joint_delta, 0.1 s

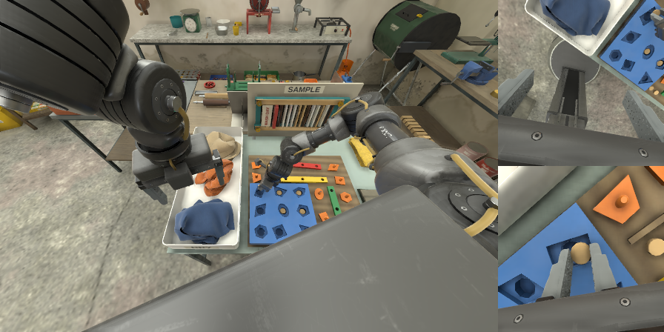R joints 74 40 -122 105 -31 -27 -80, 463 -235 74, 23 21 -95, 67 -74 0, 23. L joints 125 4 -87 128 -70 30 -139, 316 19 480, 0 0 -100, 0 -100 0, 110. Torso joints 904. Camera 117 -28 790, 54 -22 -81, -38 -93 0

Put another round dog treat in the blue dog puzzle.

R491493501518498476513498 L500499500499500500500500
